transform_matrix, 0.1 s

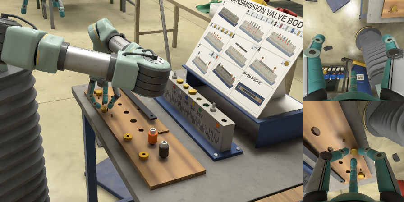R 362 -246 50, 0 0 -100, -15 99 0, 26, tips 0 -21 147, 18 11 147, -18 10 147. L 439 110 280, 0 0 -100, 0 -100 0, 142, tips 0 82 147, 71 -41 147, -71 -41 147. Base. Camera -411 -1007 644, 71 52 -48, 61 -79 4
right matrix: -0.988 -0.151 -0.004 0.362 -0.151 0.988 0.001 -0.246 0.004 0.001 -1.000 0.050; gripper: 0.026; thumb: 0.000 -0.021 0.147; index: 0.018 0.011 0.147; middle: -0.018 0.010 0.147
left matrix: 1.000 0.001 -0.002 0.439 0.001 -1.000 0.002 0.110 -0.002 -0.002 -1.000 0.280; gripper: 0.142; thumb: 0.000 0.082 0.147; index: 0.071 -0.041 0.147; middle: -0.071 -0.041 0.147
base: 0.000 0.000 0.000

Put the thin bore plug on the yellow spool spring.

right matrix: -0.990 -0.143 -0.002 0.362 -0.143 0.990 0.000 -0.245 0.002 0.000 -1.000 0.033; gripper: 0.016; thumb: 0.000 -0.016 0.147; index: 0.013 0.008 0.147; middle: -0.013 0.007 0.147
left matrix: 1.000 0.001 -0.003 0.439 0.001 -1.000 0.003 0.110 -0.003 -0.003 -1.000 0.281
base: 0.000 0.000 0.001
